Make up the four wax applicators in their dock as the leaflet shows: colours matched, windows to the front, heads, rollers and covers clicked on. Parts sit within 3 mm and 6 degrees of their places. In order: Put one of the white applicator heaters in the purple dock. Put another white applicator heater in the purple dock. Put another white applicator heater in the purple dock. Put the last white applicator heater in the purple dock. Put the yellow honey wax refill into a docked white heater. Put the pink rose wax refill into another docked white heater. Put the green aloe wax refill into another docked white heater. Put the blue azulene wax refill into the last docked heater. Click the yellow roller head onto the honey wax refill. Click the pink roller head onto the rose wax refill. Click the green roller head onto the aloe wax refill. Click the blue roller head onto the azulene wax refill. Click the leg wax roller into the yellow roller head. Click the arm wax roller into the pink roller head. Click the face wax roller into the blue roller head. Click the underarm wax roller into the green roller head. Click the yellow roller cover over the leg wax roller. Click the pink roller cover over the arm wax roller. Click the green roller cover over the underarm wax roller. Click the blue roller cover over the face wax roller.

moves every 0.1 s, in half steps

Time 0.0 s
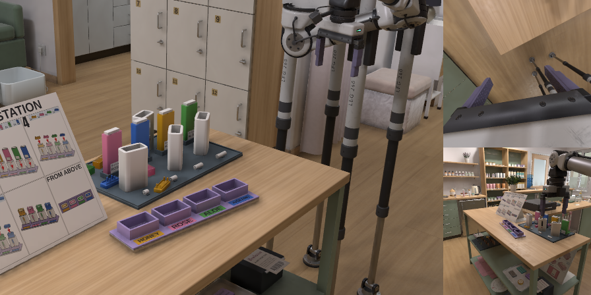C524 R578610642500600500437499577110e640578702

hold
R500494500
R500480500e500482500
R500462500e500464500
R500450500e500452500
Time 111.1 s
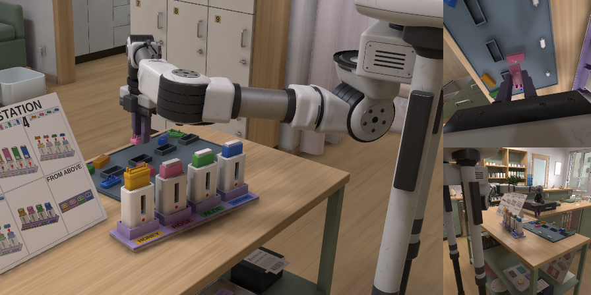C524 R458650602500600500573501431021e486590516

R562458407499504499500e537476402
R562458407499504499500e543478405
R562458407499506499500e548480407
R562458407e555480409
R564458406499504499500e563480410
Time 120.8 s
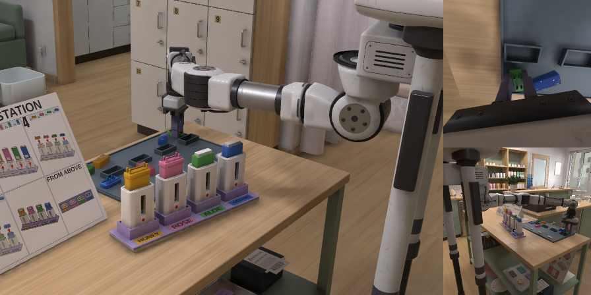C524 R475673670500600500467500406021e494606582

R503464494500498500500e494476489
R505436480500494500500e484460473
R509418462500488500500e477454455
R519416440501480499500e469452431
R526426425499476499500
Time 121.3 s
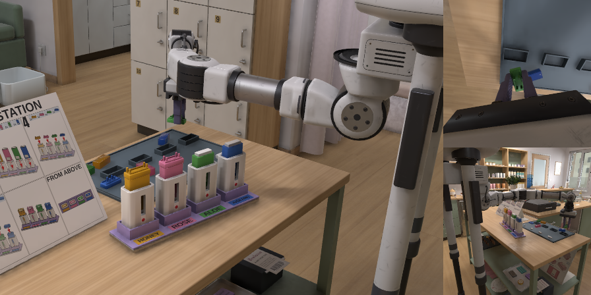C524 R477658664500600501475501403021e489597573

R529444411499472499500
R531450405499470499500
R533460398499468499500
R534466396499466499500e486478400
R534472396499466499500e493474398
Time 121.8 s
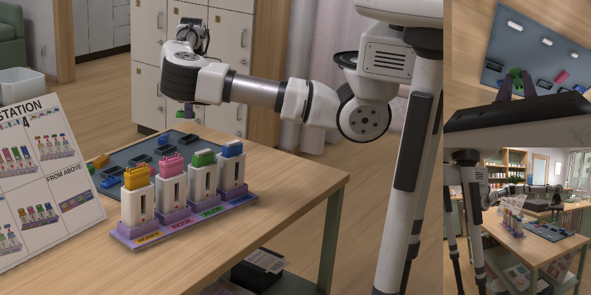C524 R485646640500600500500500400021e484591549

R534474396500466497500e499476398
R535474395500466497500e504482398
R534472394499466499500e510482398
R535472395499468499500e517478399
R534472396499468499500e524476398
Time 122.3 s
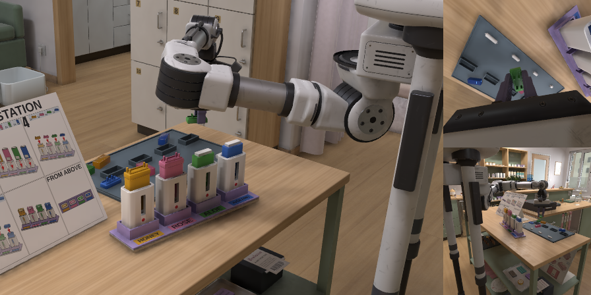C524 R492640616500600500526500403021e485585523

R534474396499466499500
R534474396499466499500
R535474395499466499500
R534472396499466499500e551486396
R531474399499468499500e558484400
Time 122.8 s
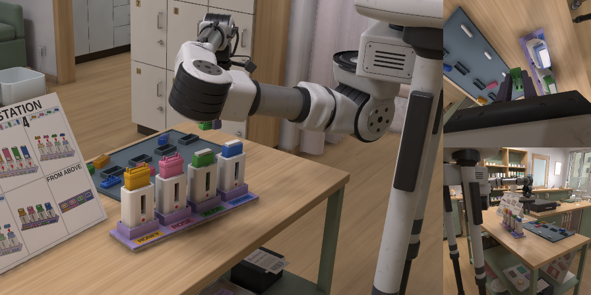C524 R501633588500600500555500416021e495581498

R530480409499472499500e558490409
R522496435499480499500e544498434
R512510462500488500500e526510461
R504512484501494499500e513508484
Re506504494
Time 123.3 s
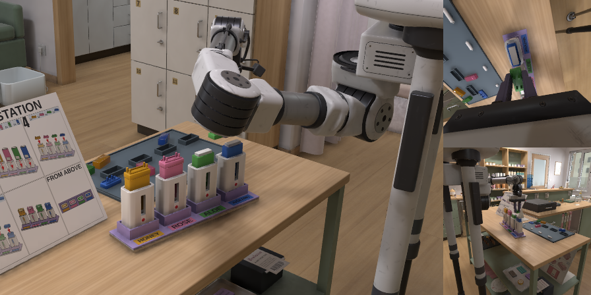C524 R506632574500600500567500426021e504581483

hold
hold
R494502494
R489506489
R480510480
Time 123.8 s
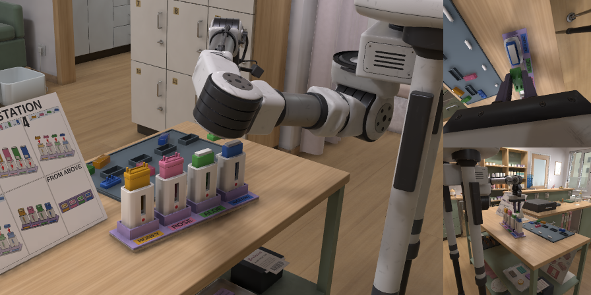C524 R505632572501600501567500426021e505582482

R473512476499500501500
R469512472
R471512472
R477510478
R483508483
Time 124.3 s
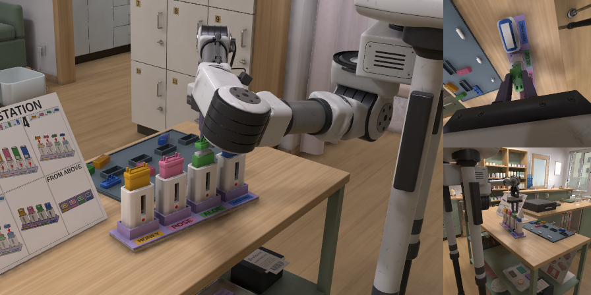C524 R498635566500600500567500426021e508586477

R491510492
R497512497
R500514500
R500514500e501500499
R500516500
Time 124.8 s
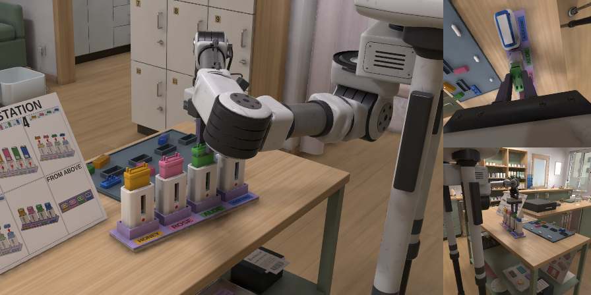C524 R497638565500600500567500426021e509588476

R500518500
R500522500
R500524500
R500526500
R500528500
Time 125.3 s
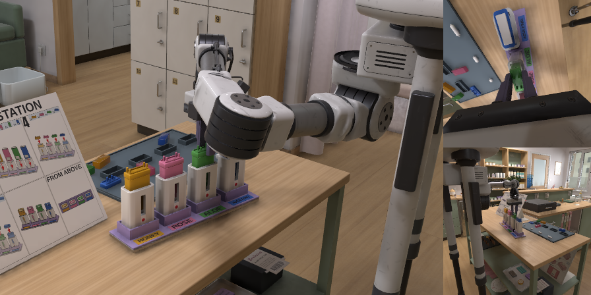C524 R497639565500600500567501426021e509588476

hold
hold
R500518500
R500510500
R500504500
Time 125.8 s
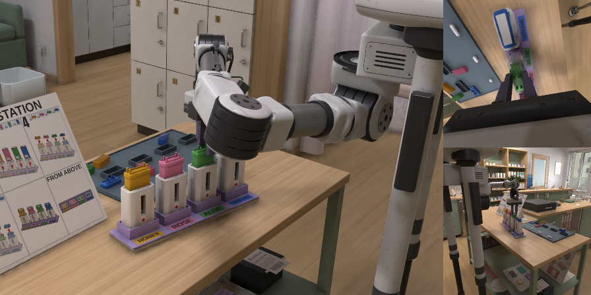C524 R497639565500600500567500426021e509588476

R500502500499500499510
R500500500500500500509
hold
hold
R500498500
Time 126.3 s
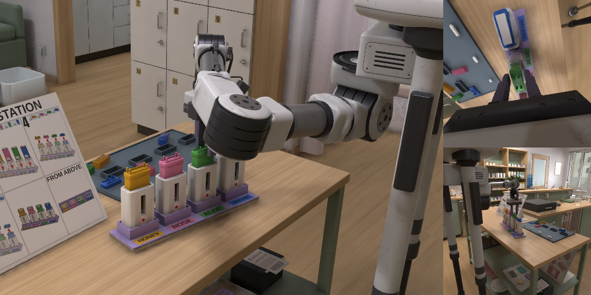C524 R497639565500600500567500426030e509588476

R500484500
R499464501
R496438504500496500500e502462507
R492426511499490499500e496452516
R479442530500474500500e485450533
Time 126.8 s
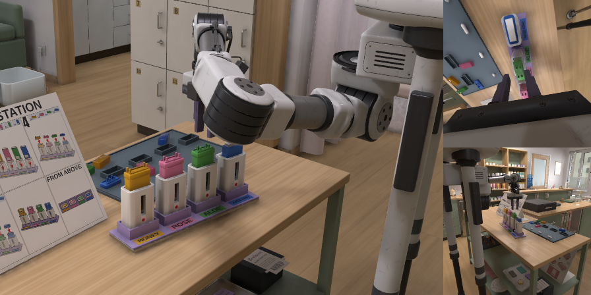C524 R496627567500600500571500429030e509582477

R462472547500456500540e471460547
R444508560500440500500e461470557
R434534564500432500500e457484561
R430550560500428500500e458494563
R427556552501428501500e464504554
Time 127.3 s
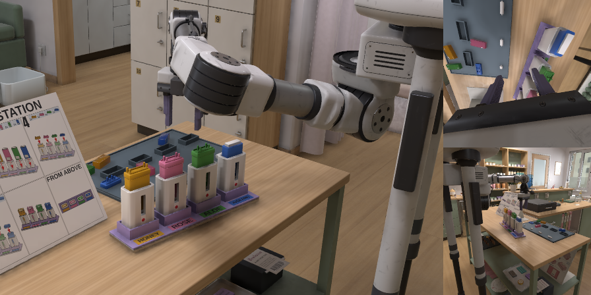C524 R481632581501600499597499476067e500576491

R424558543501430501500e467510551
R423560536501430501500e469516546
R418560529501430501500e472518543
R417560522501430501500e475522540
R413560515501430501500e476526538
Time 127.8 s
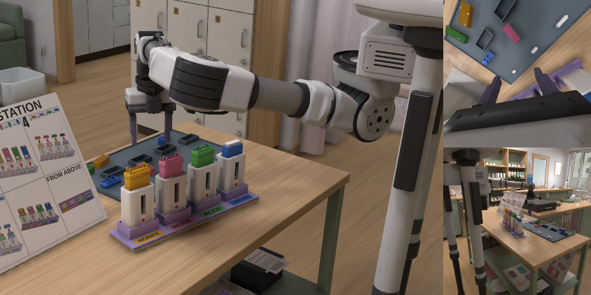C524 R464645589501600500596499529070e492579503

R412560510500430500500
R409560501500430500500
R412558495500434500500
R428546491500448503500e488524524
R449532492500464503500
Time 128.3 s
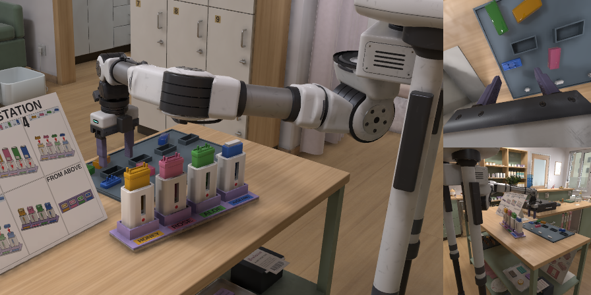C524 R442659589501600500563500578070e487587512

R474516495500482503500
hold
hold
R501500499500500500500
hold
R499508499
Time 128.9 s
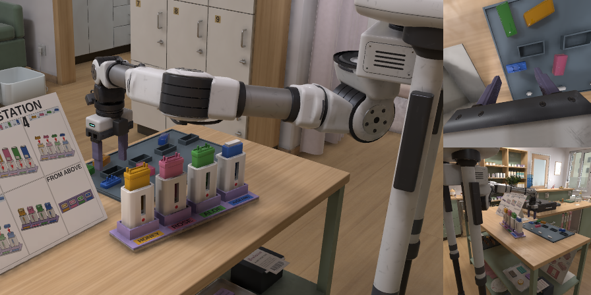C524 R440660589500600500559500581070e487588513

R499522499
R499536499
R500544497
R499542499
R500538500e499514501
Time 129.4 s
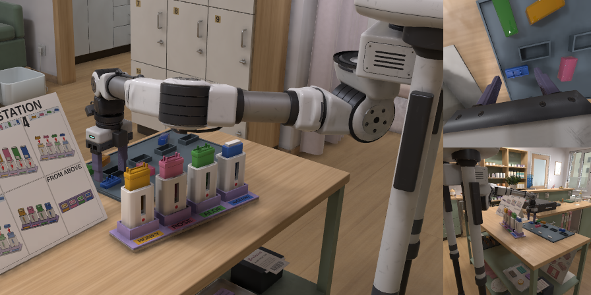C524 R439669589501600500559500581070e486593513

R500526500
R500516500
R500508500
hold
hold
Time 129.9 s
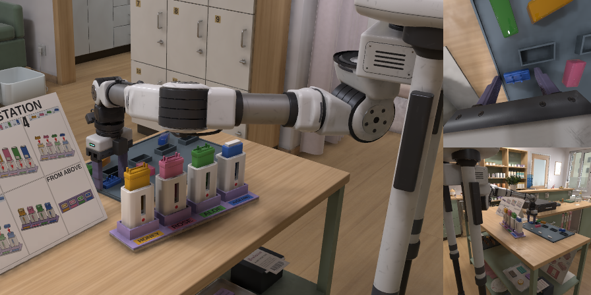C524 R439673589500600500559500581070e486594514

R500500500500500500460
R500500500500500500460
R500500500500500500460
hold
R500500500500500500460
R500500500500500500490
R500500500500500500490
R500500500500500500490
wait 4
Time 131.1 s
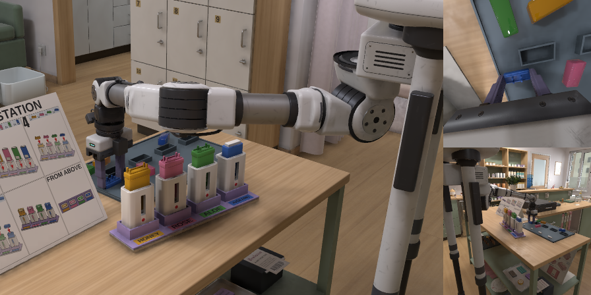C524 R439673589500600500559500581051e486594514

R504482499
R511462500500502500500
R534438500500504500500
R561426501500506500500e517448472
R583428500500506500500e522444463
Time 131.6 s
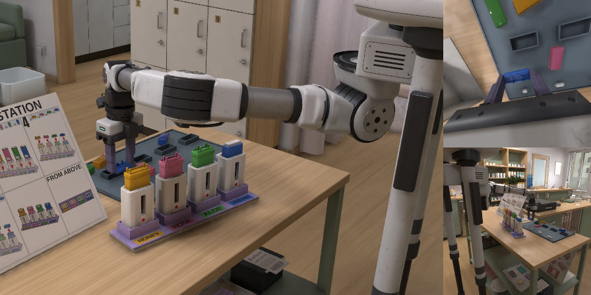C524 R448660588500600500561500579051e488588510

R598436500499508499500e524448464
R603446500500510497500e522458469
R606448500500510497500e524460470
R606448500500508497500e524462473
R606448500499508499500e522462477
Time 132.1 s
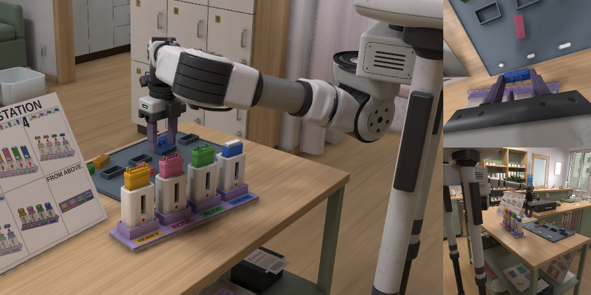C524 R473646588500600500567500574051e494576502

R605448502499510499500e520468480
R606448503501510499500e511496480
R606448500501508499500e508502486
R600450500500508497500e507490493
R579460502499508499500
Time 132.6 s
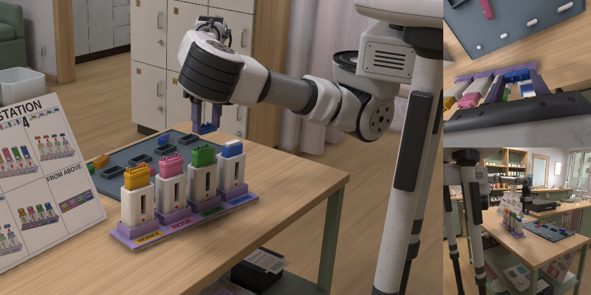C524 R497635588500600500572500570051e498572497

R555474501
R528488500
hold
hold
hold
R503502500497500497500
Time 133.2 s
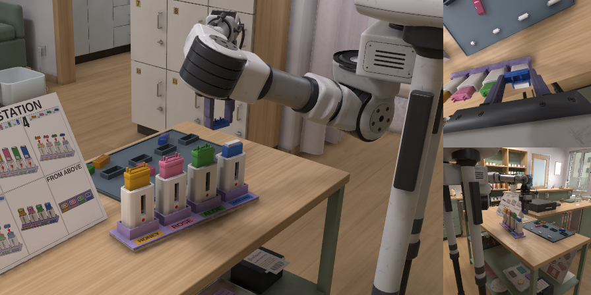C524 R504631588501600500573500568051e498570498

R506502497493500493500
R510504490489500489500
R513506484483500483500
R517510483479500479500
R518510481476500476500
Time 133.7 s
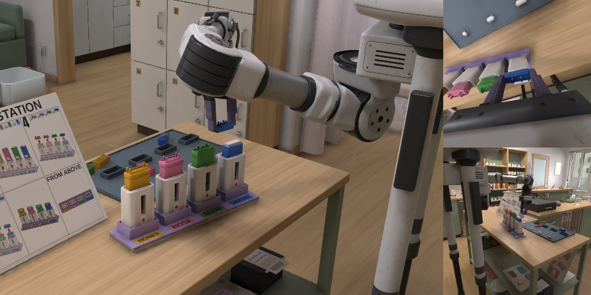C524 R506632585512599488573499568051e496570502

R520510480474500478500e486500531
R521508479474500478500e488500530
R520508480477502478500e488502527
R515506484480500480500
R511506489486500486500
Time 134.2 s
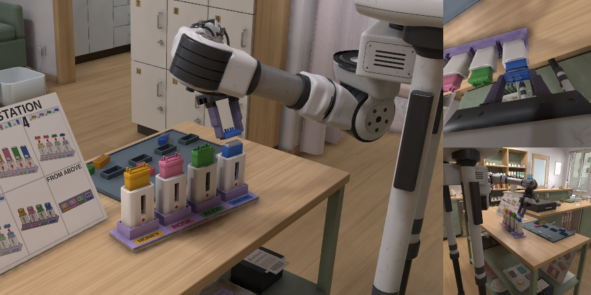C524 R511634580530590469573499568051e493571509

R508504491489500492500
R504506496
R500512497
R500516500
R500516500
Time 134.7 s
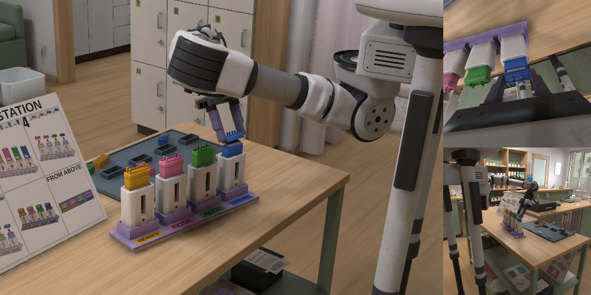C524 R512636579533587464573500568051e492572510

R500522500500500500500
R500528500
R500534500
R500540497
R500542497
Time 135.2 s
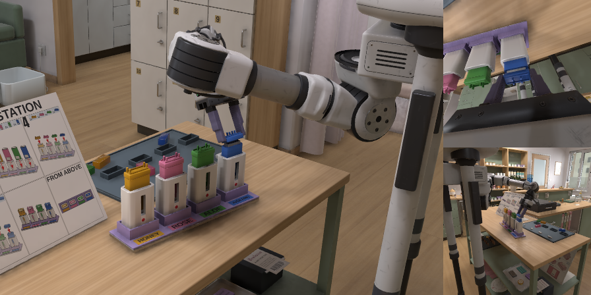C524 R512637579533587464574500568052e491573511

R500544497
hold
hold
R499526499501500501490
R500524497501500501490
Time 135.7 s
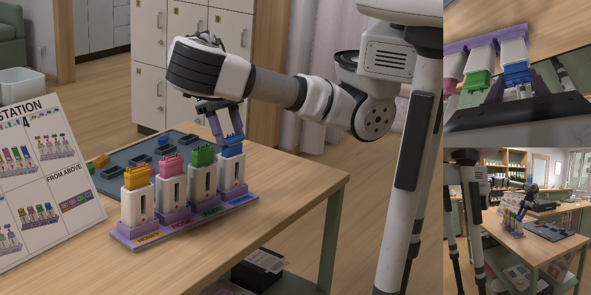C524 R512639579534587464574500568051e490575511

R500524497501500501490
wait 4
R500512500
R499502501
R500498500509500506500
R500498500514500511500
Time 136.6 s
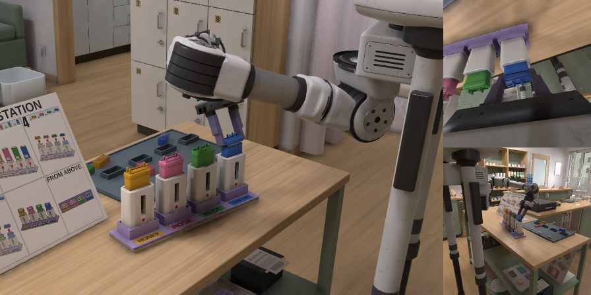C524 R512639580534587464574500568051e491575510

R501498499517500517500e518484464
R500498500519500518500
R500498500516500515500
R500498500514500511500
R500502500
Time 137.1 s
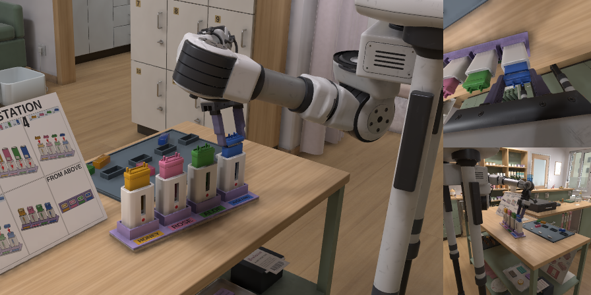C524 R512639579522595477574499568051e495572502

R500504500503498503500
R500504500
hold
hold
R500504500500500500511
hold
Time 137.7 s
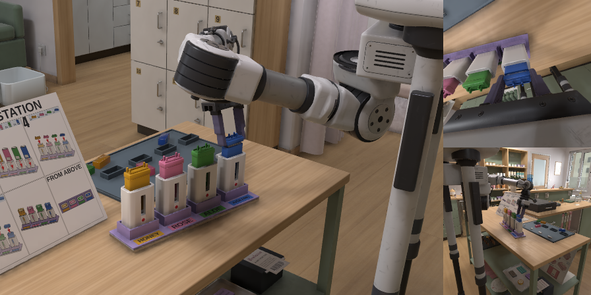C524 R512639579520596480573499568051e495572501

hold
hold
hold
hold
R500500500503502503500
R501498499509500508500
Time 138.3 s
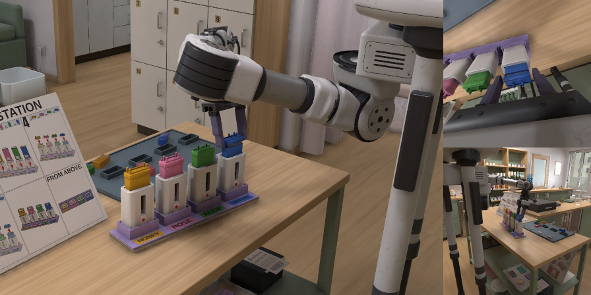C524 R512639579519596481574499568062e495573501

R501498499514500514500
R500498497520500520500
R500498500521500521500e528496454
R500496500521500521500
R500496500516500515500
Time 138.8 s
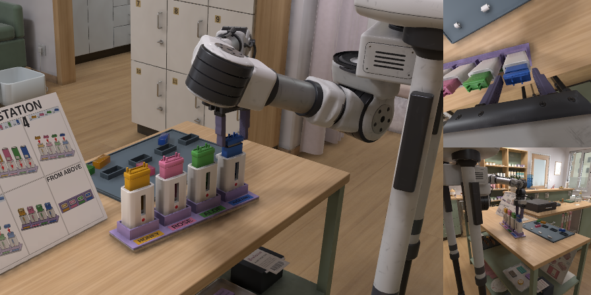C524 R512638579503600497574500568062e501572492

R501498499509500508500
hold
R500502500
hold
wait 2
R500498500
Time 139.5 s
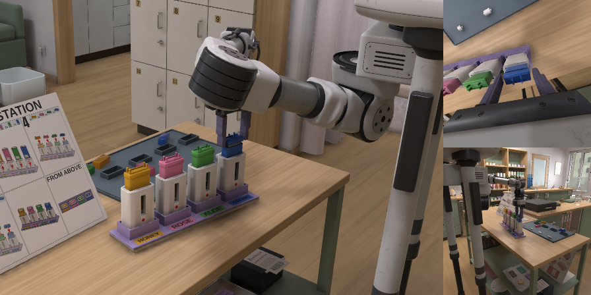C524 R512638579500600500574500568062e502572490

R499496501500500500460
R499496501500500500460
R500498500500500500460
hold
R500500500500500500460
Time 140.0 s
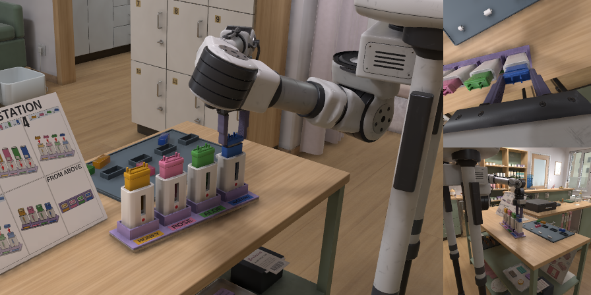C524 R512638579500600500574500568051e502572490

R500500500500500500490
R500500500500500500490
R500498500503500503490
R500494497506500506500
hold
R500500500
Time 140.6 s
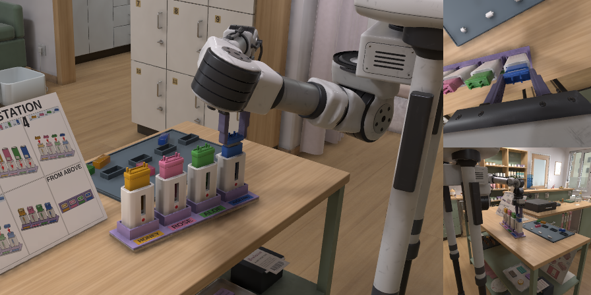C524 R512637579498600502574500568051e504572488

R500506500
R500510500
R500514500
R500518500
R500522500
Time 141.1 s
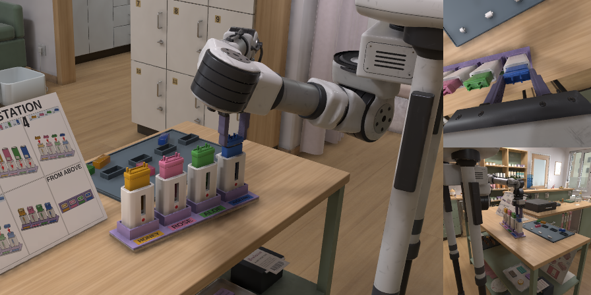C524 R512638579498600502574500568051e503573488

R500524500
R500526500
R500528500
hold
hold
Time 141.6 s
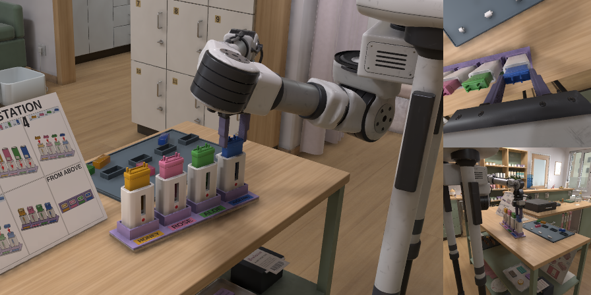C524 R512639579498600502574500568051e503574489

R499518499e501502496
R500510500e501498499
R500504500e501498499
R500502500500500500511e500500500
Re501500496
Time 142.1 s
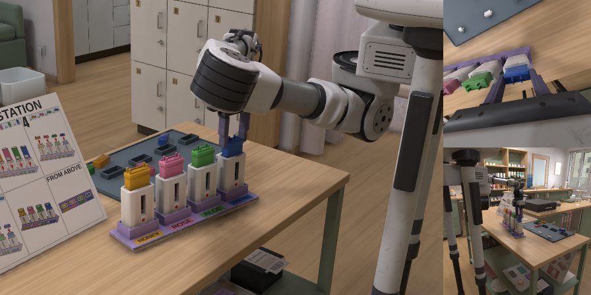C524 R512639579498600502574500568051e503573488

hold
R500500500
R500496500
R500482500
R499466501
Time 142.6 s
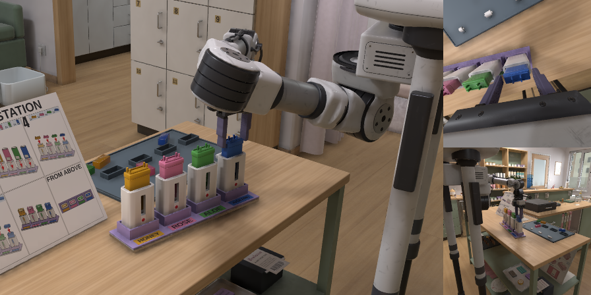C524 R512638579498600502574500568062e503572488

R499444507500504500500
R499436516500510500500
R498456540500526500500e479484541
R495490562499544499462e458498568
R493526582497558500500e442514594
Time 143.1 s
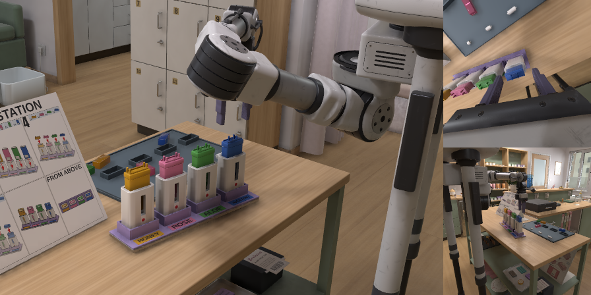C524 R512627586499600502584500555062e500569495

R491548592497562500500e438530601
R491560595499564501500e443538607
R491566595500564500500e452546604
R493566593500564500500e460548601
R491568592500562500500e469548598
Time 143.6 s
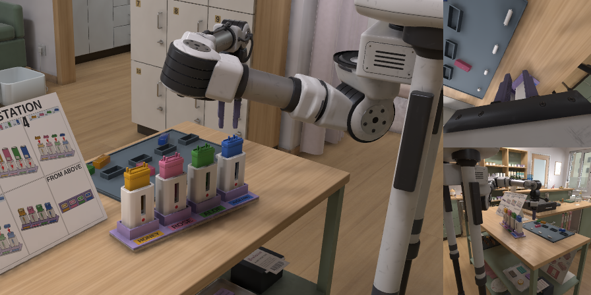C524 R510641609500600501600500503024e487578521

R491566592499562501500e476546596
R491566592499562501500e483544595
R491564592500564500500e490546593
R491562586500560500500e495544585
R492550568500546500500e499536566
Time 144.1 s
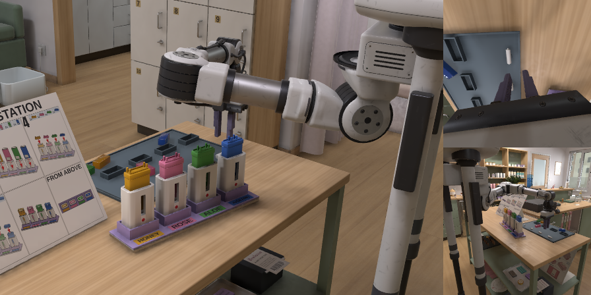C524 R508656629501600500590499456024e483590545

R495534545500532500500e502524547
R497518523e502510521
R500506508501506501500e500506506
Re500500500
R500500500
